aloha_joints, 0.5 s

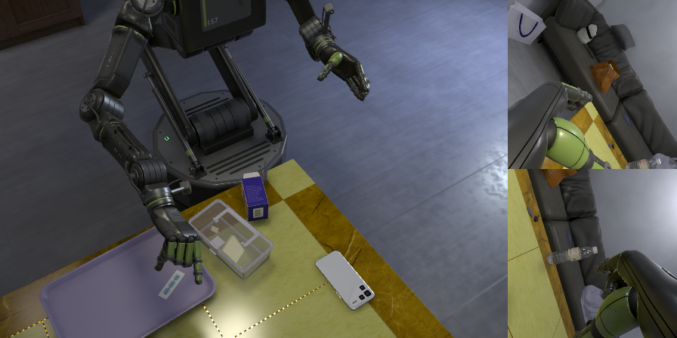R joints 49 46 -34 67 33 -30 -18, 706 -472 683, 55 -47 -69, 83 43 37, 72, tips 15 -12 123, 16 105 124, 6 44 74, -10 40 66, -22 39 60. L joints 16 22 -25 136 -9 -66 129, 500 112 795, 72 -69 -3, -68 -71 19, 96, tips 15 12 123, 21 -106 124, 4 -106 125, -13 -107 122, -28 -104 102. Torso joints 132. Camera 1262 -627 1657, -56 34 -76, 53 85 0
[0.276, 0.383, -0.433, 2.381, -0.153, -1.151, 2.256, 1.00, 0.015, 0.012, 0.123, 0.021, -0.106, 0.124, 0.004, -0.106, 0.125, -0.013, -0.107, 0.122, -0.028, -0.104, 0.102, 0.855, 0.808, -0.591, 1.173, 0.581, -0.531, -0.316, 0.75, 0.015, -0.012, 0.123, 0.016, 0.105, 0.124, 0.006, 0.044, 0.074, -0.010, 0.040, 0.066, -0.022, 0.039, 0.060, 0.132]

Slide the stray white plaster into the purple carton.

[0.275, 0.383, -0.433, 2.381, -0.153, -1.151, 2.256, 1.00, 0.015, 0.012, 0.123, 0.021, -0.106, 0.124, 0.004, -0.106, 0.125, -0.013, -0.107, 0.122, -0.028, -0.104, 0.102, 1.000, 0.810, -0.612, 0.976, 1.067, -0.812, -0.598, 0.75, 0.015, -0.012, 0.123, 0.016, 0.106, 0.124, 0.006, 0.043, 0.075, -0.010, 0.040, 0.066, -0.021, 0.039, 0.059, 0.132]
